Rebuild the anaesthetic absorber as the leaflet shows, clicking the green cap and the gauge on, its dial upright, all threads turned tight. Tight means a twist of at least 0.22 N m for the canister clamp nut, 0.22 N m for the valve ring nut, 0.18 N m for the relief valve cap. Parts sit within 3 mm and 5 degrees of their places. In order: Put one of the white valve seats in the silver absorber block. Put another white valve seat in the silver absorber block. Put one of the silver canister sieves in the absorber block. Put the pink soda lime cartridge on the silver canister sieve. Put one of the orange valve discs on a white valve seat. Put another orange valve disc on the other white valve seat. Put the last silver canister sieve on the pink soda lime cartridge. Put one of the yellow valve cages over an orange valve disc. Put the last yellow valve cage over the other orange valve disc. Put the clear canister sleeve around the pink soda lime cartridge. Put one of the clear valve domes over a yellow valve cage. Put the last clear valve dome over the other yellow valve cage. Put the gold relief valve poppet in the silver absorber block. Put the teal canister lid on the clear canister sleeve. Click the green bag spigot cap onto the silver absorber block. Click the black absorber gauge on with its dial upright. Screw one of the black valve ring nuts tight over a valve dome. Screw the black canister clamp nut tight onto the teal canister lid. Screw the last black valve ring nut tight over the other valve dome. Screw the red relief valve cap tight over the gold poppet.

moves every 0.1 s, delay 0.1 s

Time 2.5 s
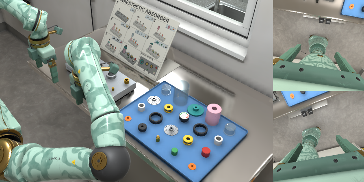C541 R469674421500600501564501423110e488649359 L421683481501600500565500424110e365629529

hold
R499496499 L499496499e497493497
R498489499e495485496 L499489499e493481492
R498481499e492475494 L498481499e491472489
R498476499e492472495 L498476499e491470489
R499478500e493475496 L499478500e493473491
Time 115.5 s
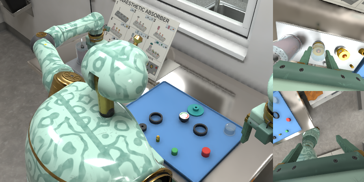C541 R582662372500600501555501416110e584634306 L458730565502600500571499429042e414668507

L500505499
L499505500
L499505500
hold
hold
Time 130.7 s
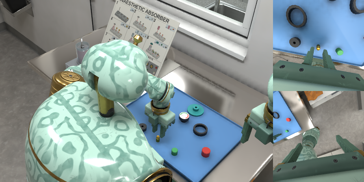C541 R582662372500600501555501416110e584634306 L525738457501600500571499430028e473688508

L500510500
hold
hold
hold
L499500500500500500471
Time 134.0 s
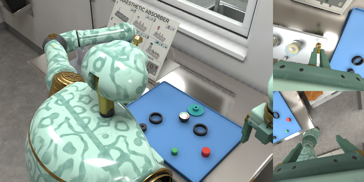C541 R582662372500600501555501416110e584634306 L492726538501600500571499430010e423672511

L500502499
L500504499
L500505499
L500505500
L500505500
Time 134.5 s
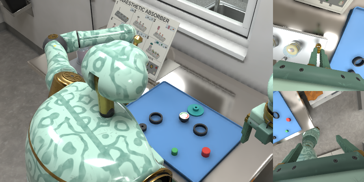C541 R582662372500600501555501416110e584634306 L492728538501600500571499430010e424672511

L500505499
L500505499
L499505500
L500505500
L500505500
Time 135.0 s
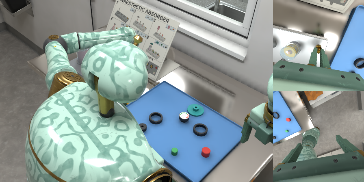C541 R582662372500600501555501416110e584634306 L492731538501600500571499430010e424673511

L500505499
L499503500
hold
L500501500
hold
L500500500
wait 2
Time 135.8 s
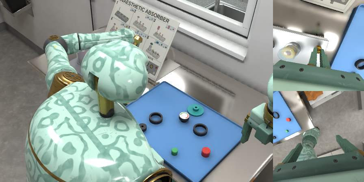C541 R582662372500600501555501416110e584634306 L492733538501600500571499430010e424674511

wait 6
L500500500500500500515
hold
hold
hold
hold
hold
L500494499
L501484499
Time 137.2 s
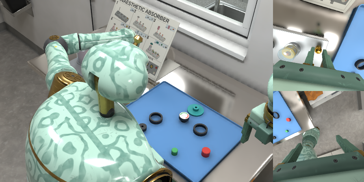C541 R582662372500600501555501416110e584634306 L492733538501600500571499430025e424673511

L511481494500500500519
L529488485
L544495478
L549500476
L549502476
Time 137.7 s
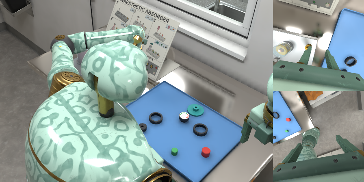C541 R582662372500600501555501416110e584634306 L507726530501600500571499430044e437676514

L548503476
L548504476
L548504476
L548504475
L548504475
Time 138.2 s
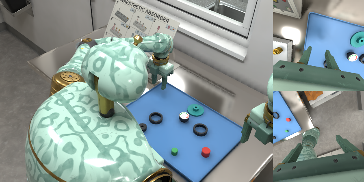C541 R582662372500600501555501416110e584634306 L533728517500600500571499430044e463680513

L548505476
L548507476
L547509477
L543511478
L535512482
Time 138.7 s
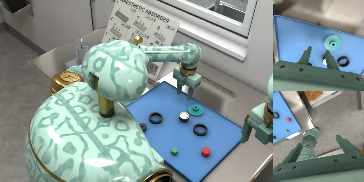C541 R582662372500600501555501416110e584634306 L560732504500600499571500430044e489682503

L521512489
L510510495
hold
hold
hold
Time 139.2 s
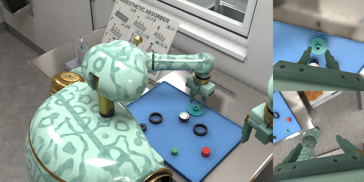C541 R582662372500600501555501416110e584634306 L568737500501600500571499430044e495684498

hold
L499509501
L499517501
L499516500
L500511500
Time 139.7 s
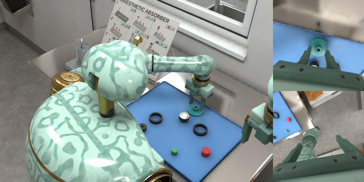C541 R582662372500600501555501416110e584634306 L568742500501600499571499430044e495686497

L500506499
L499502500
hold
L499499500500500500469
L500499500
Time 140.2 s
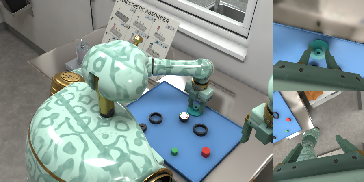C541 R582662372500600501555501416110e584634306 L568744500501600500571499430042e495687497

hold
hold
hold
hold
L495489502
L489478506
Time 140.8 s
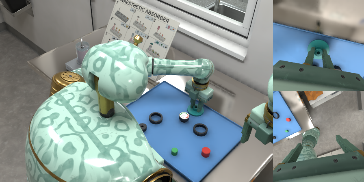C541 R582662372500600501555501416110e584634306 L567742500501600500571499430025e494686498

L477473513
L466472520
L459474525
L456479527
L455482527
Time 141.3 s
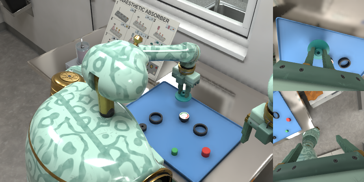C541 R582662372500600501555501416110e584634306 L549729512502600500571499429025e476680509

L454483527
L454484527
L454485527
L454486527
L455486527
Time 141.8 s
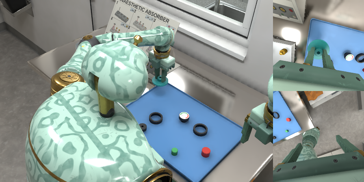C541 R582662372500600501555501416110e584634306 L525721527502600500571499429025e452675515

L455486528
L454486528
L454485527
L455485527
L455486528
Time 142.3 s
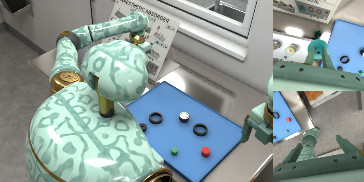C541 R582662372500600501555501416110e584634306 L500713542501600500571499429025e433670514

L456486527
L455486527
L455486527
L455485527
L455485527
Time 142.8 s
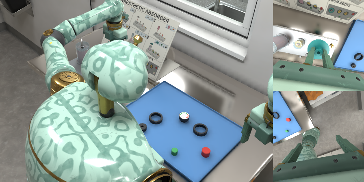C541 R582662372500600501555501416110e584634306 L475706557502600500571499429025e421666510

L455486527
L456487527
L455488527
L455489527
L457492527
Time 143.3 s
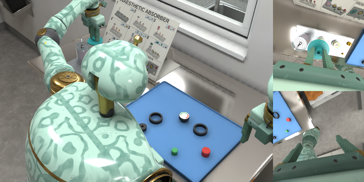C541 R582662372500600501555501416110e584634306 L450699572502600499571498429025e419664509

L461495524
L473502516
L485506509
L494504505
hold
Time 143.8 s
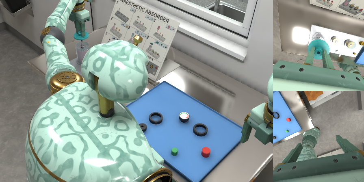C541 R582662372500600501555501416110e584634306 L437700580502600500571499429025e423664511

hold
L500500499
hold
hold
hold
L500500499
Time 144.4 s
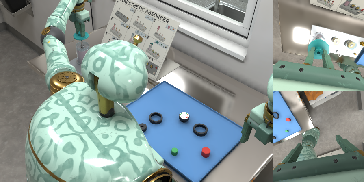C541 R582662372500600501555501416110e584634306 L437700580501600500571499429025e423664511

L500502499
L500504499
L500505500
L500505500
L500505500
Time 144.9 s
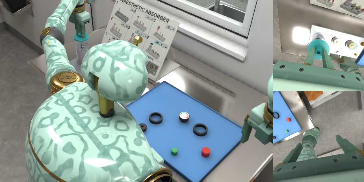C541 R582662372500600501555501416110e584634306 L437702580501600500571499429025e422665511

L499504500
L499503499
hold
hold
hold
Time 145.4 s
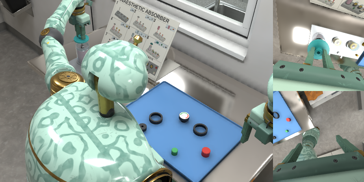C541 R582662372500600501555501416110e584634306 L437704580501600500571499429025e422665511

hold
L500505500
L500512500
L500515500
L500515500
L499511499
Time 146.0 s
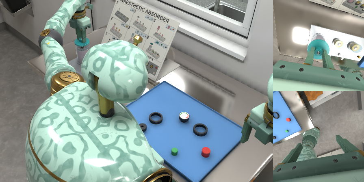C541 R582662372500600501555501416110e584634306 L438710580501600500571499429025e421667510

L499506499
hold
L500500500
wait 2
L500500500500500500515
hold
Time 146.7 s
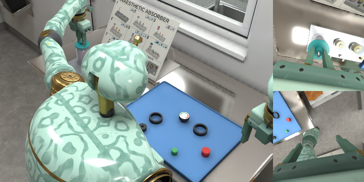C541 R582662372500600501555501416110e584634306 L437712580501600500571499429025e420667510

hold
hold
L499494499
L499483499
L502471497
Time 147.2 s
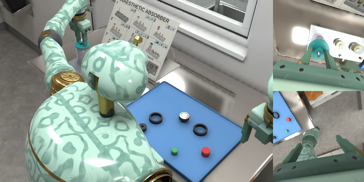C541 R582662372500600501555501416110e584634306 L437710580501600500571499429040e420666510

L506461492
L513465483500500500503
L523481470
L529496460
L531504456
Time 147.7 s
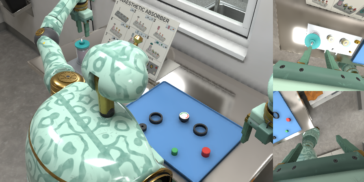C541 R582662372500600501555501416110e584634306 L445695570501600501571500429043e413663507

L531508456
L531510456
L531511457
L531512457
L531512457
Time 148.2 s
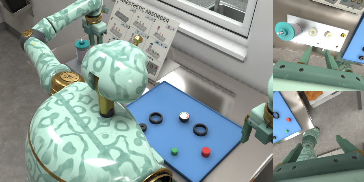C541 R582662372500600501555501416110e584634306 L462700547501600501571500429043e406662502

L531512457
L532512457
L532511457
L531512457
L531512457
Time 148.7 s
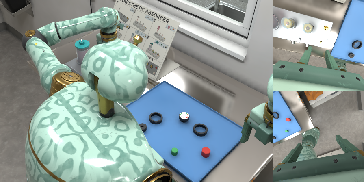C541 R582662372500600501555501416110e584634306 L479706524501600501571500430043e410664505

L531512457
L531512457e527508513
L531511457
L531510458
L531511458
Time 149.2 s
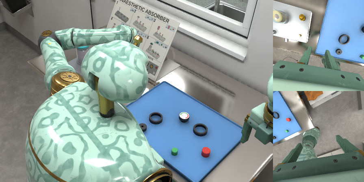C541 R582662372500600501555501416110e584634306 L496712501501600501571500430043e427669512

L531511458
L531511458
L530511458
L530511457
L531511457
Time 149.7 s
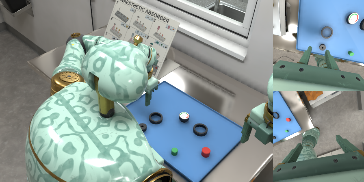C541 R582662372500600501555501416110e584634306 L513719478500600501571500430043e454675515

L531511458
L530512459e551511486
L530514459e549514482
L530516459e547515478
L528519462
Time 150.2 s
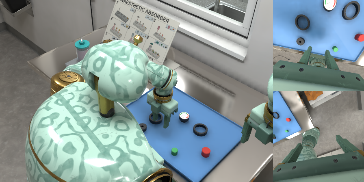C541 R582662372500600501555501416110e584634306 L530726456500600501571500430043e483680507

L525522466
L518522475
L510518486
L503512495
L500506499
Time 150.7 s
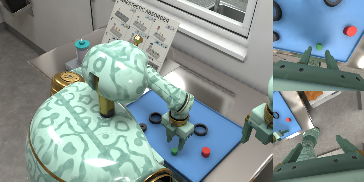C541 R582662372500600501555501416110e584634306 L540736442500600500571500430043e493687498

hold
hold
L500499500
L500505500
L500514500e496515497
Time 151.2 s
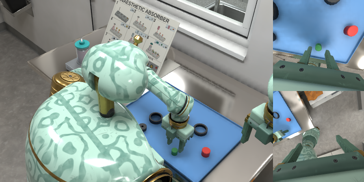C541 R582662372500600501555501416110e584634306 L540738442501600500571499430043e493688498

L500519500
L500518500
L500512500
L499505500
hold
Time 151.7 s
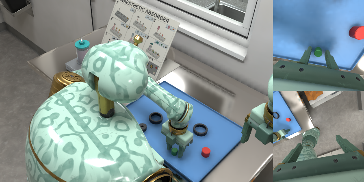C541 R582662372500600501555501416110e584634306 L540746442501600500571499430043e491695496

hold
L500500500500500500468
hold
hold
hold
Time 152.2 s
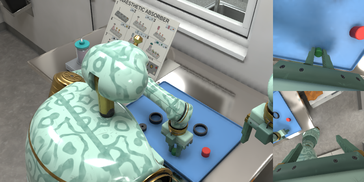C541 R582662372500600501555501416110e584634306 L540746442501600500571499430023e491695496

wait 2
L496489504
L491479510
L481478522
L471480533500500500500e464486525
L466484539e454489525
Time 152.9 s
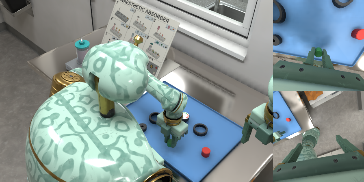C541 R582662372500600501555501416110e584634306 L532737451502600500571499430023e482688505

L465489541e449490523
L465492541e447491518
L464494541
L464495542
L464496542
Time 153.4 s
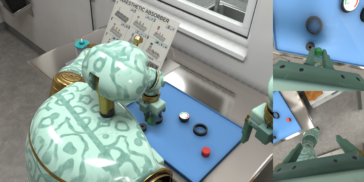C541 R582662372500600501555501416110e584634306 L513733474502600500571498429023e451683514

L464496542
L464496541
L464496541
L465496541
L465496541
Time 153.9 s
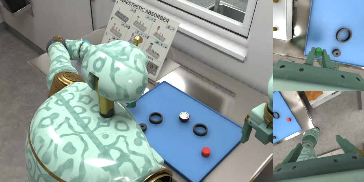C541 R582662372500600501555501416110e584634306 L494731497502600500571499429023e421673510

L465495541
L464495541
L465495541
L465496541
L465496541
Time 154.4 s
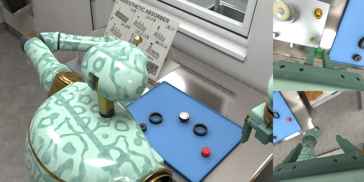C541 R582662372500600501555501416110e584634306 L474728520502600500571498429023e404662501

L465497541
L465499541
L466502539
L470505535
L479507524
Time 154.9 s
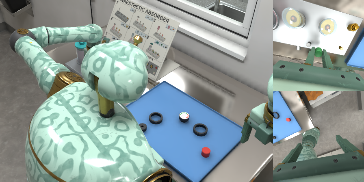C541 R582662372500600501555501416110e584634306 L456729541502600500571498430023e399658497

L489509512
L496506504
hold
hold
hold
hold
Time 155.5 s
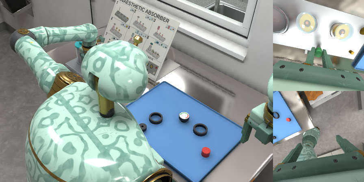C541 R582662372500600501555501416110e584634306 L453731545502600500571499430023e399659497

L501500500
hold
hold
L500499499
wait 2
L499501500
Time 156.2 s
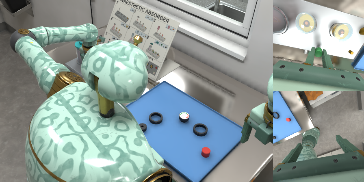C541 R582662372500600501555501416110e584634306 L453731545502600500571499429023e400659498

L499503500
L499504499
L500505499
L500505499
L500505500
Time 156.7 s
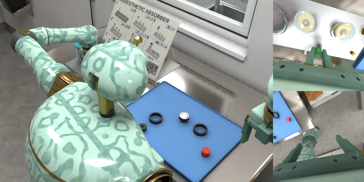C541 R582662372500600501555501416110e584634306 L453734545502600500571499430023e400659498

L500505500
L500505500
L500505499
L500505499
L500505500
